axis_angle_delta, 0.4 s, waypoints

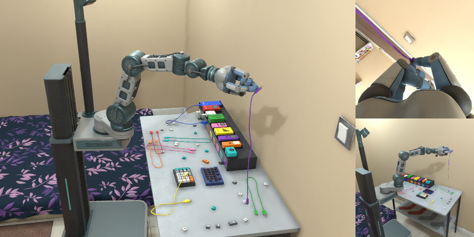R 687 -463 592, 78 -62 -8, 7 -5 100, 0, tips 0 21 128, 9 0 153, 0 -19 96, -9 0 153. Base. Camera 322 -1707 1115, 6 89 -46, 100 -6 2

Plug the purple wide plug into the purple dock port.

position: 0.0 0.0 0.0; thumb: 0.0 0.6 -0.7; index: -1.7 0.0 -1.2; middle: 0.0 -0.5 0.2; ring: 1.7 0.0 -1.2
